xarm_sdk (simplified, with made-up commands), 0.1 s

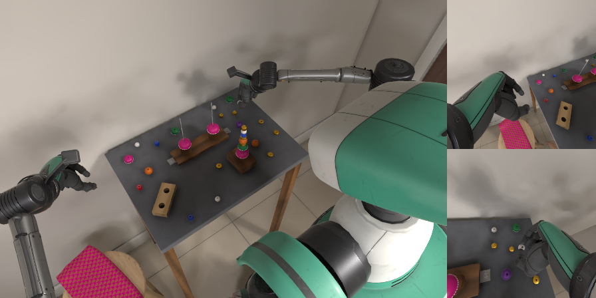R 640 -149 51, 6 31 -95, 82 -55 -13, 3, tips 17 33 106, 18 58 108, 6 43 68, -10 41 60, -21 40 55. L 527 390 221, 1 -42 -91, -100 0 -1, 13, tips 15 -27 124, 15 -66 125, 6 -44 74, -10 -40 66, -22 -39 59. Base. Camera 39 348 841, 48 -34 -81, -59 -81 -1
right.set_servo_cartesian([640.5, -149.1, 51.1, -172.2, -16.9, 54.0])
right.set_gripper_position(23)
right.move_thumb(17.5, 33.4, 106.1)
right.move_index(18.2, 58.4, 108.1)
right.move_middle(6.3, 43.5, 67.9)
right.move_ring(-9.7, 41.2, 60.1)
right.move_little(-21.3, 40.4, 54.7)
left.set_servo_cartesian([527.5, 389.8, 221.2, -179.3, -25.0, -90.3])
left.set_gripper_position(115)
left.move_thumb(14.7, -26.9, 124.2)
left.move_index(15.2, -66.2, 125.2)
left.move_middle(6.5, -43.7, 74.2)
left.move_ring(-9.8, -40.4, 66.3)
left.move_little(-21.6, -39.4, 59.3)
base.move(0.0, 0.0, 0.0)

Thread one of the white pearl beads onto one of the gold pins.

right.set_servo_cartesian([631.6, -112.4, 90.9, -172.1, -16.8, 62.5])
right.set_gripper_position(0)
right.move_thumb(17.3, 34.5, 105.3)
right.move_index(18.3, 55.3, 106.5)
right.move_middle(6.3, 43.5, 67.7)
right.move_ring(-9.8, 41.4, 59.5)
right.move_little(-20.7, 39.9, 55.0)
left.set_servo_cartesian([527.4, 390.1, 221.1, -179.3, -25.1, -90.3])
left.move_thumb(14.8, -26.8, 124.2)
left.move_index(14.5, -66.3, 125.6)
left.move_middle(6.4, -43.6, 74.2)
left.move_little(-21.3, -39.6, 59.3)
base.move(0.2, 0.0, 0.0)
